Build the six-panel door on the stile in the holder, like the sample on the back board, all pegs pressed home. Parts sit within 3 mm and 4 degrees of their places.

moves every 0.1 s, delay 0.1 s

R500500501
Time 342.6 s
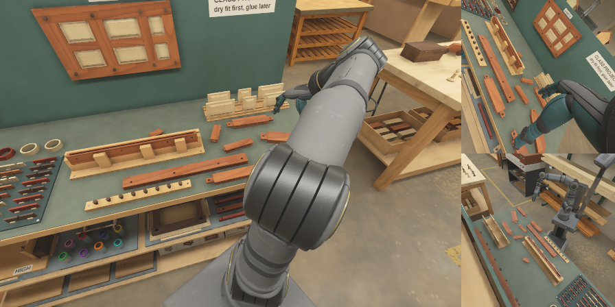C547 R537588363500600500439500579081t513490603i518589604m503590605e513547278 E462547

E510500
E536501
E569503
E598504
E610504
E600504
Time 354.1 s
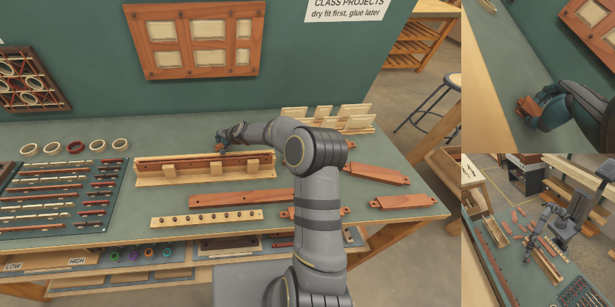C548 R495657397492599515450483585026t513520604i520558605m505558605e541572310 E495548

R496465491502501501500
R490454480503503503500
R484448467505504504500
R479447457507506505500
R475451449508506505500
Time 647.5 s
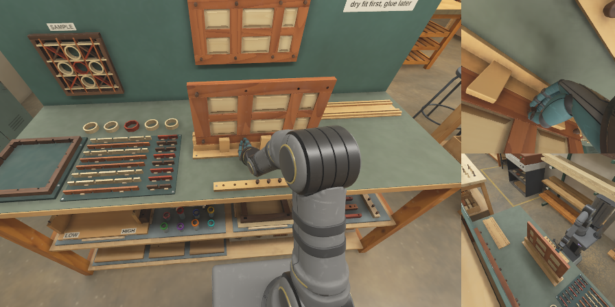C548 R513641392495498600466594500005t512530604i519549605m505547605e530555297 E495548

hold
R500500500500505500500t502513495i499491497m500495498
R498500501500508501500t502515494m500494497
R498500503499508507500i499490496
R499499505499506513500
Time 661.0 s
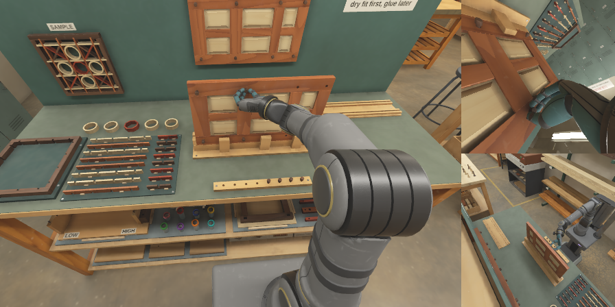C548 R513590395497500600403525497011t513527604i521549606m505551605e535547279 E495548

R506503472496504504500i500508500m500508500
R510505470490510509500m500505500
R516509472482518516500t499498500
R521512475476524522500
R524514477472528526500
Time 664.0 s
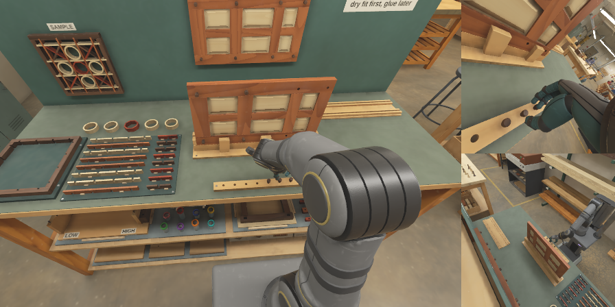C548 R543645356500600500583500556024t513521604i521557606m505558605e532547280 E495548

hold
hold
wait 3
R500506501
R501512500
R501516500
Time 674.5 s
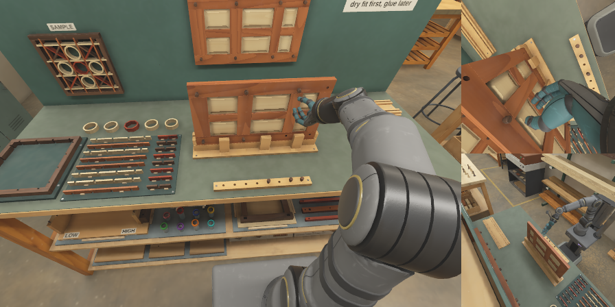C548 R552598385461513591509599490024t512521604i521557605m505558606e540546272 E495548

R489531479488468466500
R487534477488468466500
R484539476488469465500
R482544473488469464500
R480547472489469464500
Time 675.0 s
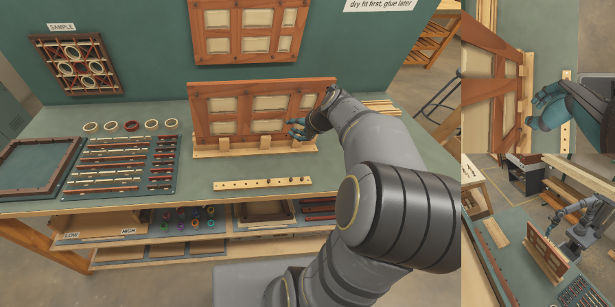C548 R546613374442550564558581490024t512521604i521557605m505558606e539546272 E495548

R479546472489469464500
R479541474489469464500
R481534478489469464500
R482527481489468465500
R484520484489468465500
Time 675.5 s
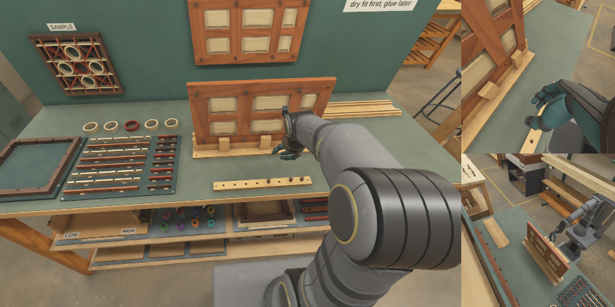C548 R538631362457586527590540516024t512521604i521557605m505558606e537546272 E495548

R486516485489468466500
R486514486489467466500
R487516487489468467500
R489522490491474472500
R493529493493481480500
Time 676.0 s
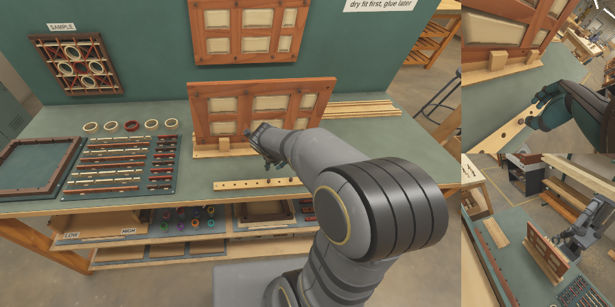C548 R534637357490599504587507548024t512521604i521557605m505558606e534546276 E495548

R496528496496489489500
R498523498498495495500
hold
hold
hold
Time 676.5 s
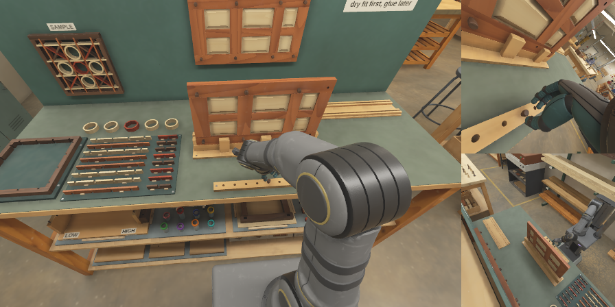C548 R533645355500600500583500556024t512521604i521557605m505558606e531548281 E495548

hold
hold
R501500501
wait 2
R500506501
R500512500
R500516500
R501515500
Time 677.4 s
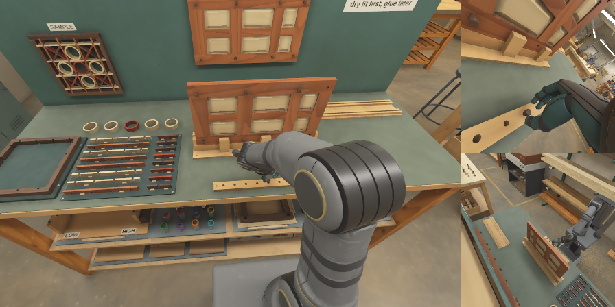C548 R533648355500600500583500556024t512521604i521557605m505558606e531548283 E495548

R501511500
hold
hold
Rt500504500i499497500m500496500
Rt500506500i499495500m500494500
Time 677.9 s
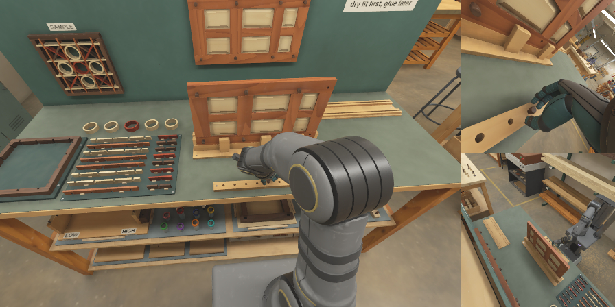C548 R533651355500600500583500556021t512522604i520556605m505556606e530549285 E495548

hold
Rt500505500i500495500m501494499
Rt500504500i500495500m501494499
Rt500504500i500495500m500495500
Rt500505500i500495500m500495500
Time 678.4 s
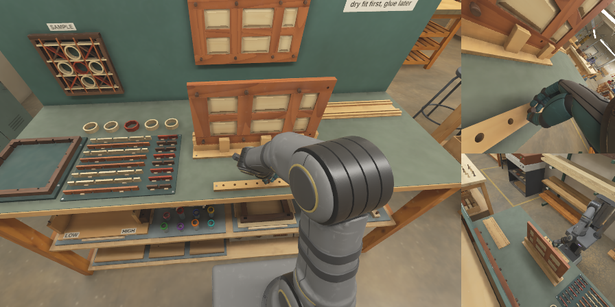C548 R533651355500600500583500556008t512528605i520549606m506548605e530549285 E495548

Rt500503499i500499499m500499499
Rt501507497i499498498m500498498
Rt501511496i499496498m499496497
hold
Ri499494498
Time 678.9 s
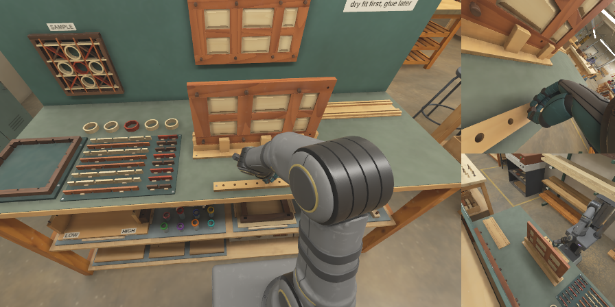C548 R533651355500600500583500556005t513530604i520549605m505547605e530549285 E495548

hold
hold
R501490501
R503482503501501502500
R513478512506507511500
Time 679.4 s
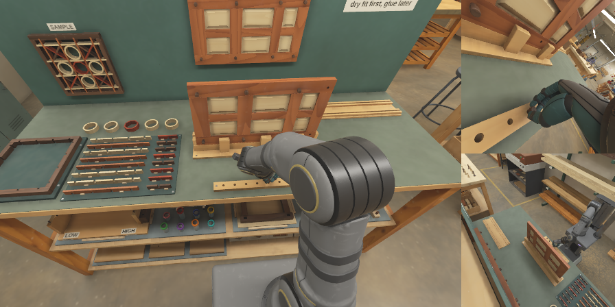C548 R533649355500600500583500556005t513530604i520549605m505547605e531549284 E495548

R524482522511514521500
R534489532516521529500
R539494537519525534500
R539497538521527535500
R537498537522528535500
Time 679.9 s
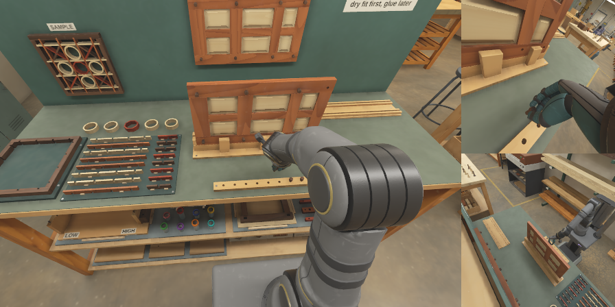C548 R544644367467591524591523535005t513530604i520549605m505547605e536548283 E495548

R532497535523529534500
R527496533525530532500
R522496528526531530500
R516498522527532528500
R511499516529533525500
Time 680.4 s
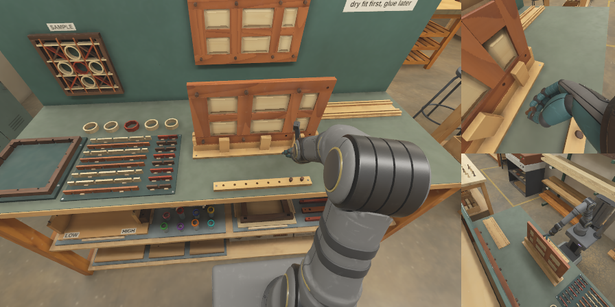C548 R554642382453553571581557511005t513530604i520549605m505547605e542550288 E495548

R506501511530534523500
R502502507531534520500
R500502505531534518500
R499502511527530515500
R498502518521524511500
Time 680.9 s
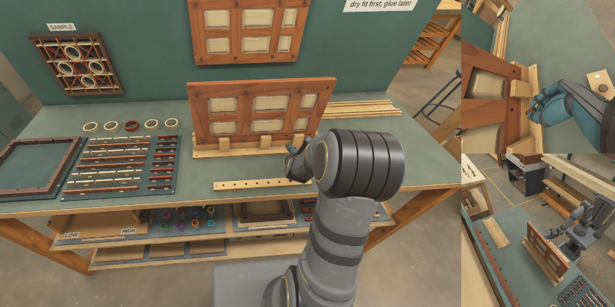C548 R555641386480512597568573505005t513530604i520549605m505547604e539554295 E495548

R498501522514515507500
R499501519
R499500512
R500500506
hold
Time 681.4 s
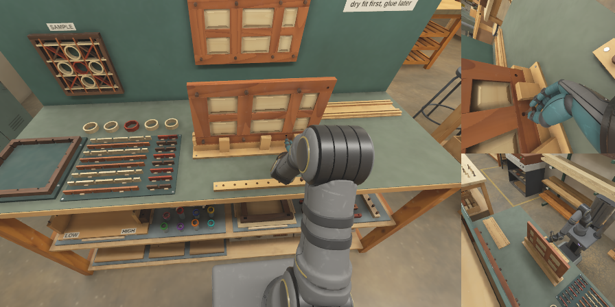C548 R555641392493499600564577505005t513530604i520549605m505547604e538558302 E495548

hold
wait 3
R501500502501500500500
R501500504502501500500t500508497i499494498
R501500506
R500500506
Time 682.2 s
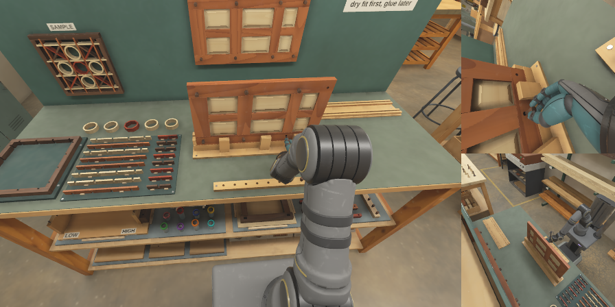C548 R555641394493498600564576506005t512530604i520548605m505547604e538558303 E495548

R500500506
R500500506
hold
hold
hold
